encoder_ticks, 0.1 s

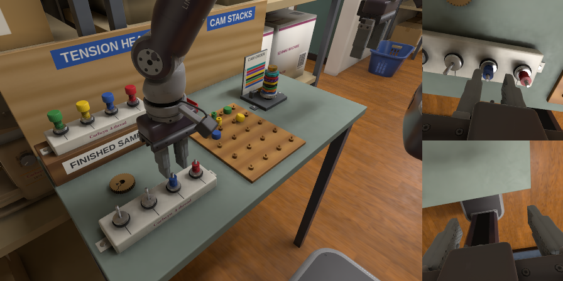R joints -6 6 20 127 0 27 6, 331 -158 212, 0 0 -100, 0 -100 0, 94. L joints 35 39 27 82 -1 32 -35, 415 436 94, -1 0 -100, -1 -100 0, 30. Torso joints 832. Base. Camera 87 637 454, 58 -53 -62, -67 -74 1
1978,2116,2277,3491,2047,2357,2118,94,2443,2495,2355,2980,2042,2413,1650,30,832,0,0,2048

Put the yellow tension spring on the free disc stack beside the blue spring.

1979,2117,2276,3490,2048,2358,2117,94,2382,2475,2354,2994,2043,2424,1710,30,832,0,0,2048
